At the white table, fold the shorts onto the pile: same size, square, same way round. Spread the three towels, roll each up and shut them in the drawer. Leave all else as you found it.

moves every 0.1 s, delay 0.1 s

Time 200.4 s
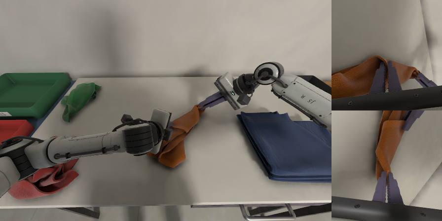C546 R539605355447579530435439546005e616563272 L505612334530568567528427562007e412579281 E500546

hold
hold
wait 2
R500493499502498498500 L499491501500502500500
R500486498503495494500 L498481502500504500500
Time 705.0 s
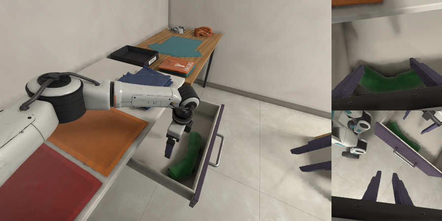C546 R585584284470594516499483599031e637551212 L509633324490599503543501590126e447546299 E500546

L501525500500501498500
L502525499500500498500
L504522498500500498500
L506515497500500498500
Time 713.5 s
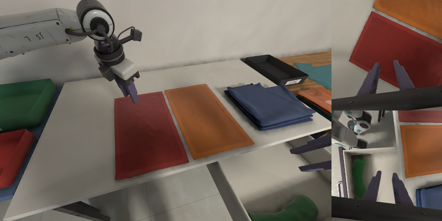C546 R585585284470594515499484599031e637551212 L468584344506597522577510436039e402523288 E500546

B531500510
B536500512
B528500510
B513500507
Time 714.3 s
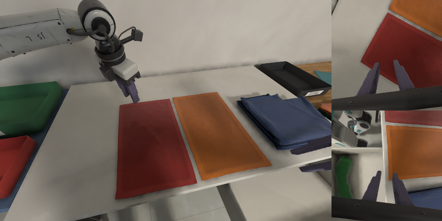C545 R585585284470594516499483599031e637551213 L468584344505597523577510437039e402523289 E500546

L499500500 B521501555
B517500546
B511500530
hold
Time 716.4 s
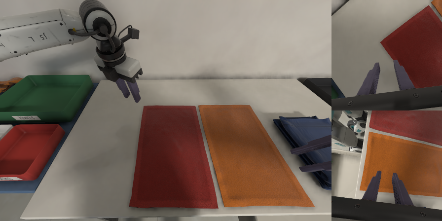C546 R585585284470594516499483599031e637551212 L469585345506597522589504455039e402524288 E500546

L502502502498481495500
L502502502498480495500
L502502502498478495500e501498500
L503502502498477494500
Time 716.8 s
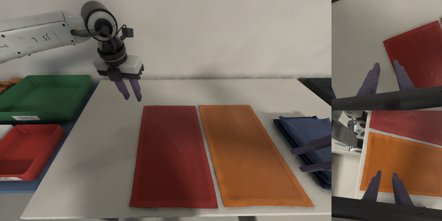C546 R585585284470594516499483599031e637551212 L470585345507598521598497482039e403524289 E500546

L503502502497475494500
L502503502497474494500
L503502502497472494500
L503502502497471493500
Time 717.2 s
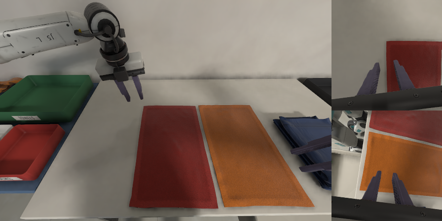C546 R585585284470594516499483599031e637551212 L471586346508598520597488519039e404524289 E500546

L503503502497470493500e504498502
L503503503496469493500
L504502503496467493500
L503503503496466493500
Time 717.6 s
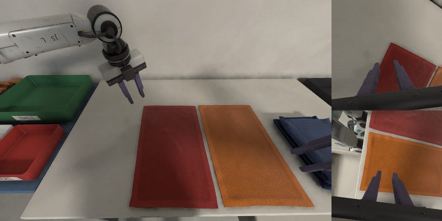C546 R585585284470594516499483599031e637551212 L472587347509598519577481560039e406524290 E500546

L503503503496466493500
L503503503496465492500
L504503503496464492500
L504503503495464493500e504497501
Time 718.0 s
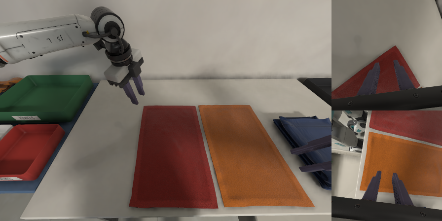C546 R585585284470594516499483599031e637551212 L474589349511598517528480594039e407525291 E500546

L504503503495464493500e505498502
L503503504495463493500e503500501
L503503503495462492500
L503503503495463493500
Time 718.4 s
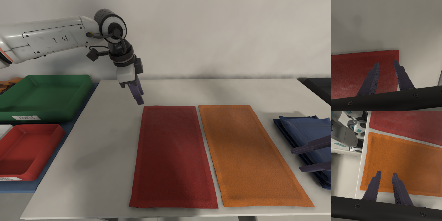C546 R585585284470594516499483599031e637551212 L475590350512598516480486597039e409525292 E500546

L504503504495463493500
L504503504495463493500
L503503503494463493500
L503503503494463493500
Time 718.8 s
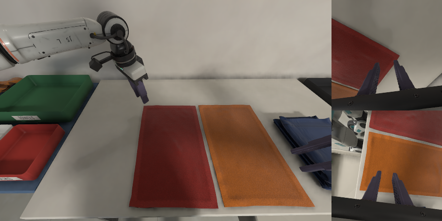C546 R585584284470594516499483599031e637551212 L477591352513598516430498571039e410525292 E500546

L504503504495463493500
L504503504495464494500
L503502503494465494500
L503502503494466494500
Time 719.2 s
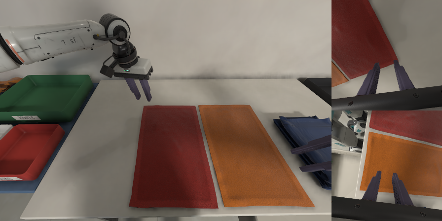C546 R585584284470594516499483599031e637551212 L478592353515598515402512517039e412526293 E500546

L502503503495467494500
L502503503495467494500
L502502503495468495500
L503502503494470495500
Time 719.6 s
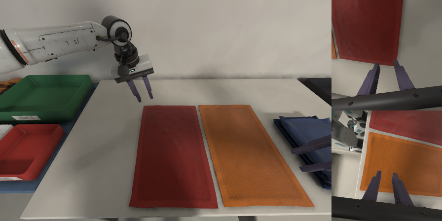C546 R585584284470594516499483599031e637551212 L479593354516598515406520473039e413526294 E500546

L503502503495471495500
L503502503495472495500
L503502503495474495500
L502502502495475496500
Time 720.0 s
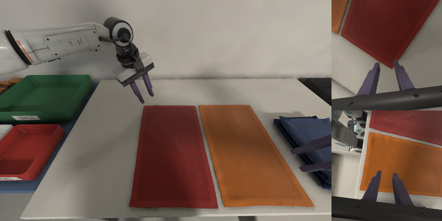C546 R585584284470594516499483599031e637551212 L480594356517597514428522434039e415527294 E500546

L502502502496476496500
L502501503496478496500
L501502503496480497500
L501502502497482497500
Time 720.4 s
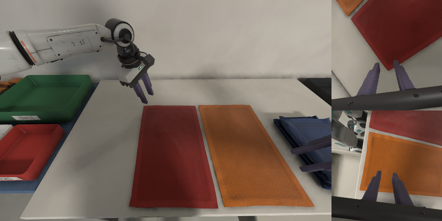C546 R585584284470594516499483599031e637551212 L482595357518597514458521412039e416527295 E500546

L502501501497483497500
L501501501497485498500
L501501501497487498500
L501501501498489498500
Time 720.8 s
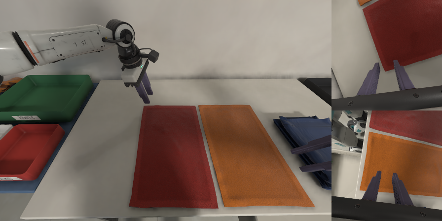C546 R585584284470594516499483599031e637551212 L482596358519597514483517403039e416527295 E500546

L501500501498491498500
L501500501499493499500
L501500501499495499500
L500500500499497500500
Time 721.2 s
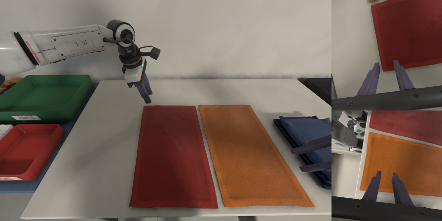C546 R585584284470594516499483599031e637551212 L482596358519597514498515401039e417527295 E500546

L500500500499498500500
hold
hold
hold
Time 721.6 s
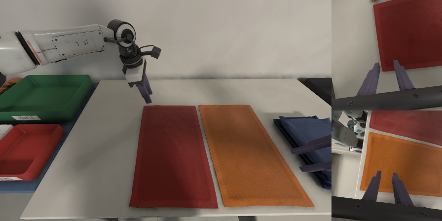C546 R585584284470594516499483599031e637551212 L483596358519597513501513401039e417527295 E500546

hold
R501500501500501501500
R502501503500502501500
R503502505500503502500
R504502506500504503500e498509500
R505503507500505504500e497514500
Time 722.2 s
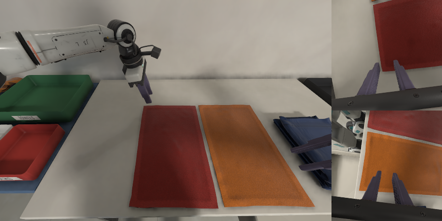C546 R586585285469594516502483599031e637551212 L483596358519597513501513401039e417527295 E500546

R505504509501506505500e496514501
R505505510500506506500e497514499
R504506512500506506500e496517503 L500500500
R504507514500507507500e495519504
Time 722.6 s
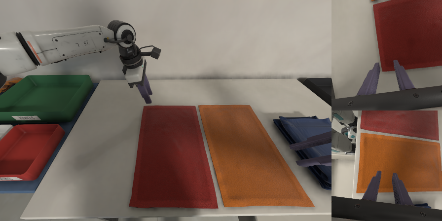C546 R588587289463591519512484598031e635558212 L483596358519597513501513401039e417527295 E500546

R503509515500507508500e494520505
R500511516499507509500e493522507
R497512519499506509500e492523511
R495513521499505509500e491524514
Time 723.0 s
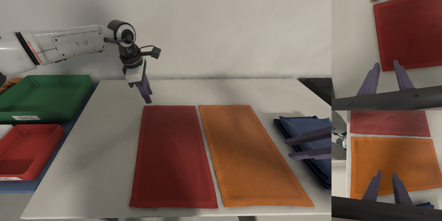C546 R589591296453585523525488596031e632569216 L483596358519597513501514401039e417527295 E500546

R491514522499505509500e489524517
R486514524498504509500e488524521
R481514526498502509500e487522526
R477514527497500508500e486521529
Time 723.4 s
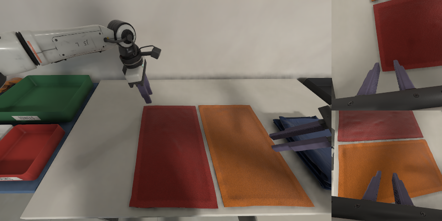C546 R585597305445580524531494595031e629576222 L483596358519597514501514401039e417527295 E500546

R473513528497499507500e485518532
R468511529498498506500e484515534
R464510530498497505500e482512537
R462508529497496503500
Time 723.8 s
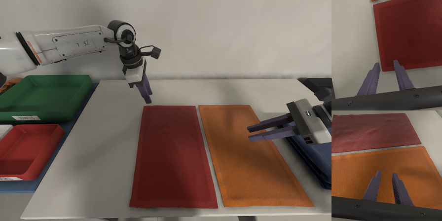C546 R573602317436574519530502595031e622584236 L483596358519597514501514401039e417527295 E500546

R460505528498495501500
R459503527499494499500e481498541
R459501525499493497500e482492541
R461499523500493495500e481488540
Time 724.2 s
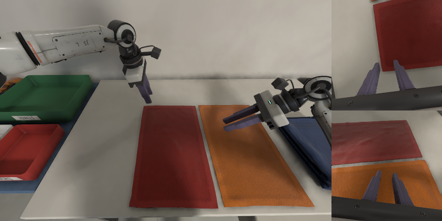C546 R556605329433573510522506597031e614585255 L483596358519597514501514401039e417527295 E500546

R463498522501493493500e481485538
R466497521501494492500e482481536
R471496520502495490500e482479534
R475495519503495489500e482477531
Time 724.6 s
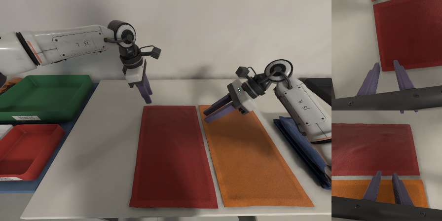C546 R539604339440580503511505599031e605579272 L483596358519597513501514401039e417527295 E500546

R479494518503495489500e482475528
R483493517504496489500e484474524
R487492516505497488500e485474521
R491492516505498488500e486475518
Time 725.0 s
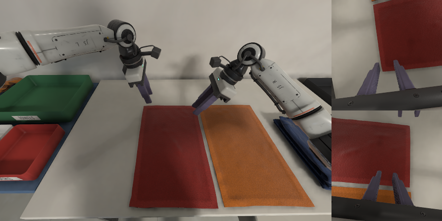C546 R529601348456590503503498600031e595565287 L483596358519597513501514401039e417527295 E500546

R495491516505499489500e487477515
R497491515504499490500e488478512
R499491513504499491500e490481509
R500492511504500493500e492483508
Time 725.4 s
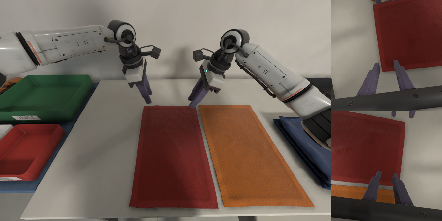C546 R527598354471595508500492600031e590555292 L483596358519597513501514401039e417527295 E500546

R501493509504500494500e494486506
R501494508503500495500e495489504
R501496506502500496500e496491503
R500498503
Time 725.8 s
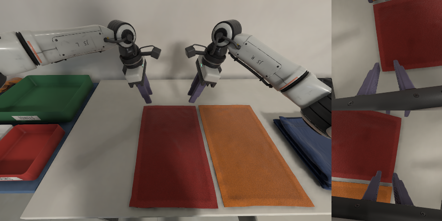C546 R527595358479597513499487599031e588551294 L483596358519597513501514401039e417527295 E500546

hold
hold
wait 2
R497504502499500499500 L503504502499500500500
R493509504497500499504 L507508504497500501500
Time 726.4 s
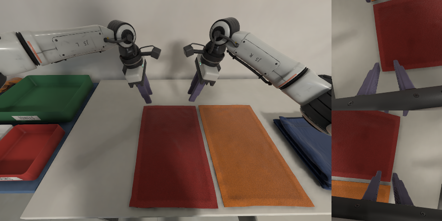C546 R527594359481597513499486599031e587550295 L483596358519597513501513401039e417527295 E500546

R491514506496500499500 L511512506496500502500
R490517506495500498506 L512514507495500502500
R490519506495500498500 L511516507495500502500
R491519506495500498503 L509517507495500501500
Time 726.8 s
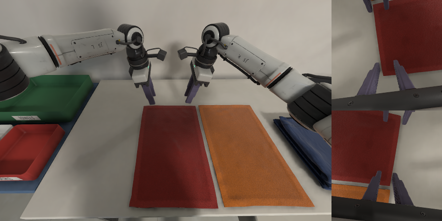C546 R524600361483598507499492600037e579550297 L486601360517598507501507400039e426530298 E500546

R494519505495500498500 L506518505495500501500
R496519505495501498500 L505518505495500502500
R498519504495501499500 L502519504495500502500
R500519504495500499500 L501519504495500501500
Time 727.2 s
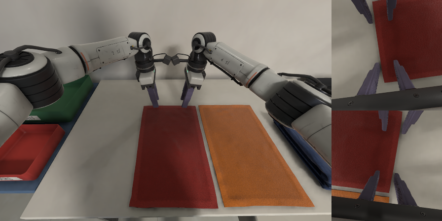C546 R521608363486599499499501600040e568550299 L490608363515599499501499400039e440536300 E500546

R500516503496500500500 L500516504496499500500
R500511502498500500500 L500512501
R501506501499500500500 L499506500499500500500
hold
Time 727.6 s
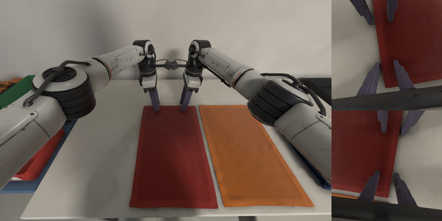C546 R521616364486599493499507600040e557549299 L490616364515599493501493400039e454543298 E500546

hold
L500500501
hold
R500500500
